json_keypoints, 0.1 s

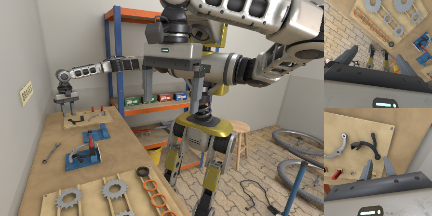R 358 -614 908, 1 0 -100, 100 -9 1, 32. L 476 111 1167, 0 0 -100, 0 -100 0, 110. Base. Camera 785 310 1283, -77 -54 -34, -59 81 4
{"right": {"points": [357.2, -613.4, 1028.3, 332.3, -611.2, 908.1, 383.9, -615.8, 908.5]}, "left": {"points": [476.3, 111.4, 1287.0, 476.4, 46.3, 1167.0, 476.2, 176.3, 1167.0]}, "base": [0.0, 0.0, 0.000]}

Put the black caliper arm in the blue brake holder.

{"right": {"points": [356.6, -612.8, 1008.3, 331.6, -610.5, 888.1, 383.2, -615.1, 888.5]}, "left": {"points": [476.3, 111.2, 1287.0, 476.4, 46.2, 1167.0, 476.3, 176.2, 1166.9]}, "base": [-0.1, 0.0, 0.000]}
